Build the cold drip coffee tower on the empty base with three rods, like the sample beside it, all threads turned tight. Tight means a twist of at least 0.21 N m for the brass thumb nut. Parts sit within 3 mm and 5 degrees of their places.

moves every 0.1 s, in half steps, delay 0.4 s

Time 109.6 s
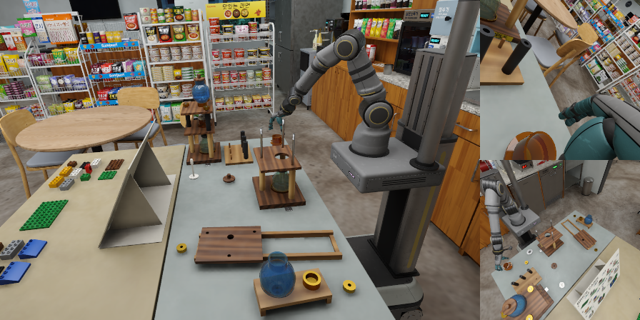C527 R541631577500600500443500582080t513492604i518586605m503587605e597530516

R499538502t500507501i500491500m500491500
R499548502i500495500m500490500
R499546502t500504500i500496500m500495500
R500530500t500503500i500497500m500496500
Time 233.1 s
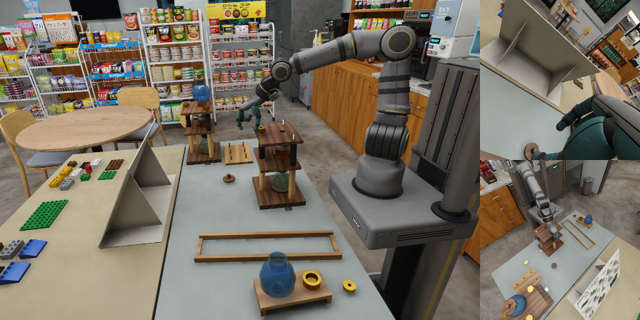C527 R507588478500600500403500525019t519521603i513568605m505536562e609526459

R514500473t500488500
R503500467500496500500t503492500
R494500464500496500500t505495500
R484500467500496500500t507498501
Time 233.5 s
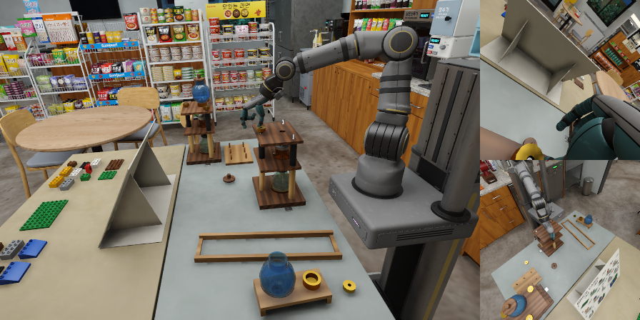C527 R511588480500600500402500522024t507515604i513568605m505536562e613527461

R477500475500494500500t509501501
R473500486t510505501
R470500500500496500500t508508501
R474500512500496500500t505510500
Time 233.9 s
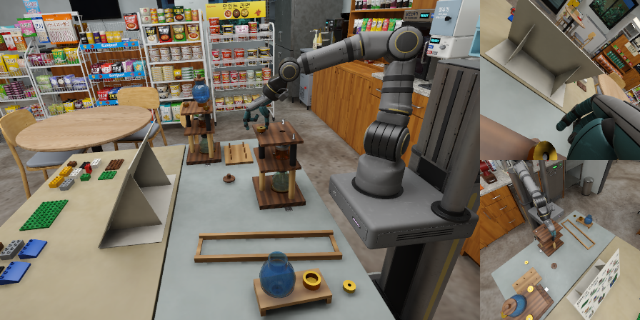C527 R512588476500600500402500519036t505504603i513568605m505536562e614527461

R481500525t502511500
R491500533500496500500t498512500
R501500539500496500500t495510500
R510502537500494500500t493507500
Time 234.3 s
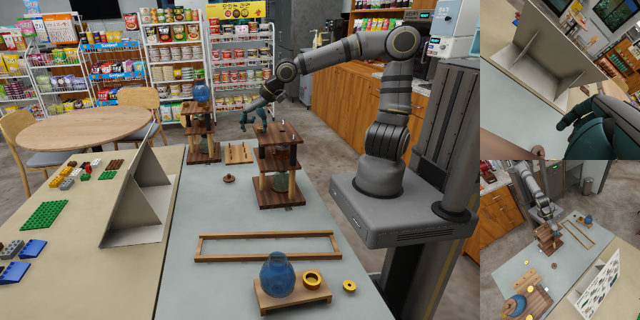C527 R509588473500600500401500517038t516502604i513568605m505536562e610526459

R520502533500494500500t489502500
R525502519500494500500t487495501
R528502504502494501500t486489502
R526504488503494499500t487484502
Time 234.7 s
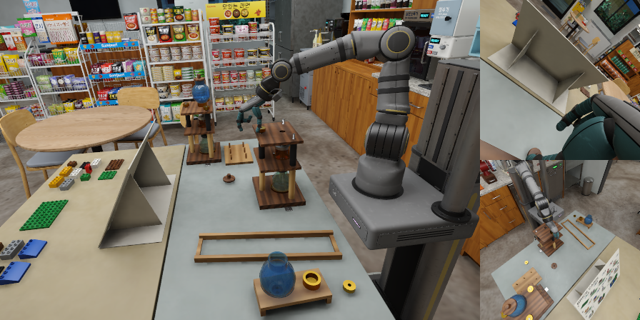C527 R507588477500600500401500515023t525516604i513568605m505536562e609527461

R520504473501494498500t492482501
R509502467t497483500
R498502463500496500500t502487500
R489500466500496500500t506492500
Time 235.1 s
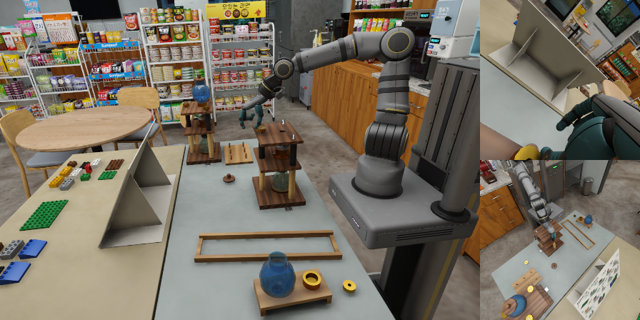C527 R510588480500600500401500512015t513524603i513568605m505536562e612527463

R480500472500494500500t509497501
R476500483t511502501
R472500496500496500500t510506501
R473500510500496500500t508509501
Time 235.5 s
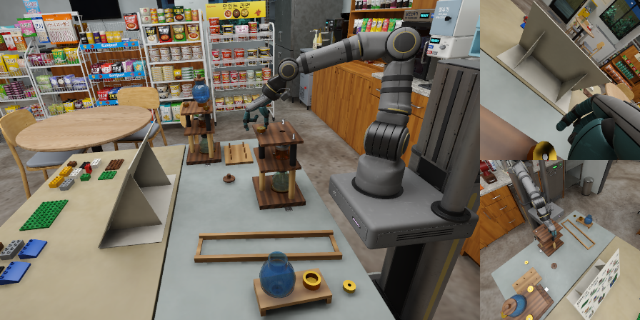C527 R512588476500600500400500509034t502505603i513568605m505536562e614528463

R478500522499496502500t504511500
R487500531499496502500t500513500
R496502537500496500500t496514500
R506502538500494500500t492512500
